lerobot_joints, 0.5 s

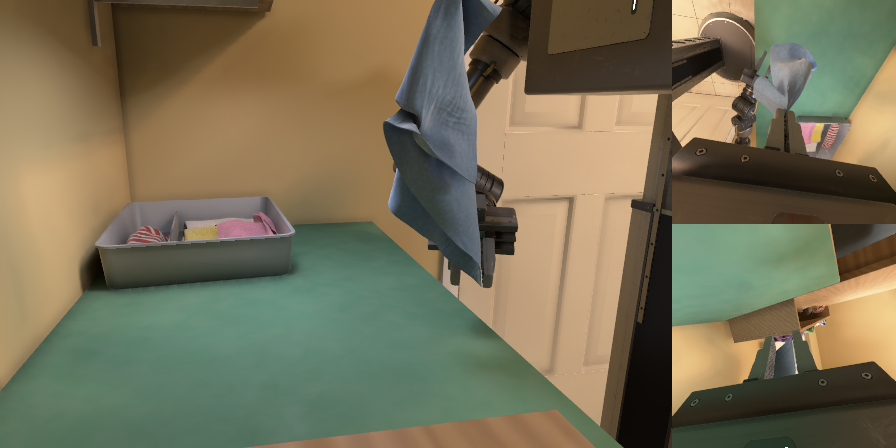R joints 31 15 -87 107 6 -31 33, 370 162 108, 37 87 -34, -92 39 0, 25. L joints 131 34 -99 126 -70 32 94, 415 163 441, 6 -17 -98, 100 -7 7, 3. Torso joints 787. Base. Camera 617 674 301, -16 -96 -24, -99 16 0
{"right_j1.pos": 31.0, "right_j2.pos": 14.9, "right_j3.pos": -87.0, "right_j4.pos": 107.1, "right_j5.pos": 6.0, "right_j6.pos": -30.9, "right_j7.pos": 33.5, "right_grip.pos": 23, "left_j1.pos": 131.4, "left_j2.pos": 33.9, "left_j3.pos": -98.9, "left_j4.pos": 125.9, "left_j5.pos": -70.0, "left_j6.pos": 32.1, "left_j7.pos": 94.4, "left_grip.pos": 3, "t1.pos": 786.8, "forward.pos": 0.0, "left.pos": 0.0, "turn_left.pos": 0.0}

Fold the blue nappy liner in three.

{"right_j1.pos": 31.0, "right_j2.pos": 14.1, "right_j3.pos": -86.9, "right_j4.pos": 105.9, "right_j5.pos": 5.8, "right_j6.pos": -30.5, "right_j7.pos": 33.5, "right_grip.pos": 23, "left_j1.pos": 131.4, "left_j2.pos": 33.9, "left_j3.pos": -98.9, "left_j4.pos": 125.9, "left_j5.pos": -70.0, "left_j6.pos": 32.1, "left_j7.pos": 94.4, "left_grip.pos": 5, "t1.pos": 786.8, "forward.pos": 0.0, "left.pos": 0.0, "turn_left.pos": 0.0}
